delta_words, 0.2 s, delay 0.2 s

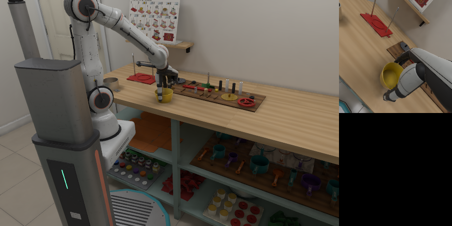R -49 586 1328, 0 100 0, 26 0 97, 120, tips 22 -5 177, 34 137 178, 9 137 178, -14 57 94, -30 56 85. Base. Camera 1495, -1 48 88, 100 3 0

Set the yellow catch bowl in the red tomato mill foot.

R right 0 close 13t500507500i500491500m500491500r500501500l500500500
